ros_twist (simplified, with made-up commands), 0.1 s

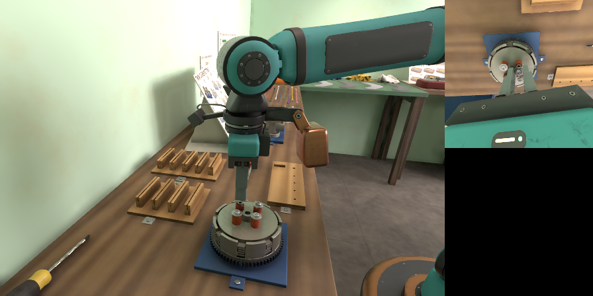R 646 338 108, 0 -1 -100, 30 -96 1, 17. Camera 532 744 371, 32 -86 -39, -93 -36 1

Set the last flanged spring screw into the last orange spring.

twist: {linear: {x: 0.013, y: 0.000, z: -0.019}, angular: {x: 0.00, y: 0.00, z: 0.00}}
gripper: {position: 0.000}
